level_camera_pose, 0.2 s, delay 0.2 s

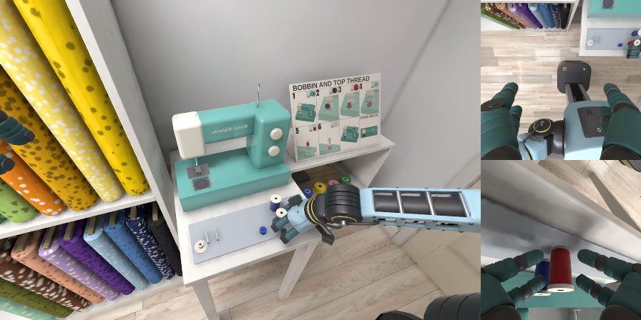R 123 533 324, -40 85 35, -66 0 -75, 38, tips 19 -27 111, 19 27 111, -19 27 111, -19 -27 111. L -242 93 101, 0 100 0, 95 0 31, 112, tips 19 66 131, 19 -66 131, -19 -66 131, -19 66 131. Base. Head -18 42. Camera 560, 0 67 74, 100 0 0
R531633331460585535434500425038t500500500i500500500m500500500r500500500 L439523275500600500595500531112t500500500i500500500m500500500r500500500 B500500500 E500500

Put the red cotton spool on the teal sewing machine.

R531635331460585535434500425038
